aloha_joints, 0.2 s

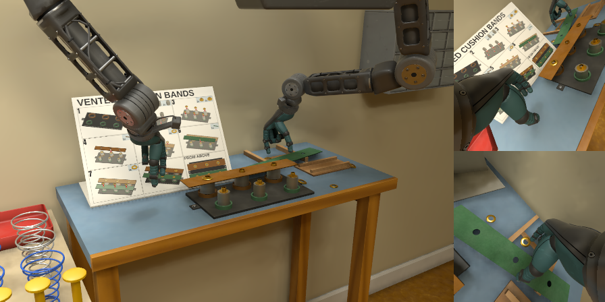R joints 2 26 -42 97 14 -61 18, 376 -127 48, -24 -13 -96, 87 41 -27, 55, tips 15 -1 124, 15 94 126, 6 43 74, -10 40 66. L joints -12 87 -81 125 -64 -42 121, 112 332 110, -1 -1 -100, -94 34 0, 51, tips 15 -14 125, 24 -80 125, 7 -80 125, -10 -40 66. Torso joints 635. Base. Camera -888 511 500, 89 -32 -31, -34 -94 0
[-0.208, 1.527, -1.419, 2.175, -1.124, -0.735, 2.119, 0.53, 0.015, -0.014, 0.125, 0.024, -0.080, 0.125, 0.007, -0.080, 0.125, -0.010, -0.040, 0.066, 0.029, 0.459, -0.726, 1.693, 0.239, -1.057, 0.313, 0.57, 0.015, -0.001, 0.124, 0.015, 0.094, 0.126, 0.006, 0.043, 0.074, -0.010, 0.040, 0.066, 0.635, 0.000, 0.000, 0.000]

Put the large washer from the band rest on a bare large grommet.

[-0.208, 1.527, -1.419, 2.175, -1.123, -0.735, 2.119, 0.53, 0.015, -0.013, 0.125, 0.024, -0.080, 0.125, 0.007, -0.080, 0.125, -0.010, -0.040, 0.065, 0.013, 0.452, -0.734, 1.672, 0.218, -1.030, 0.321, 0.57, 0.015, -0.001, 0.124, 0.015, 0.095, 0.125, 0.006, 0.043, 0.075, -0.010, 0.041, 0.066, 0.635, 0.000, 0.000, 0.000]
